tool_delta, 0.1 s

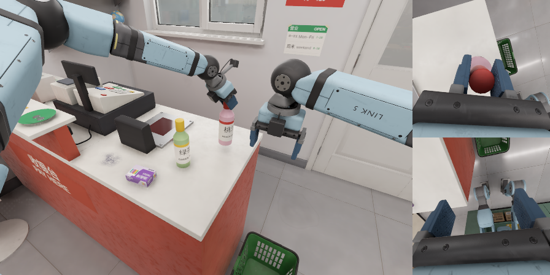R 174 307 405, 0 100 0, 87 0 -50, 94. L 85 312 678, 48 82 31, 55 0 -84, 32. Camera 537, 0 57 82, 100 0 0

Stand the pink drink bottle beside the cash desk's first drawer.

R499500499 L498496517500500500469
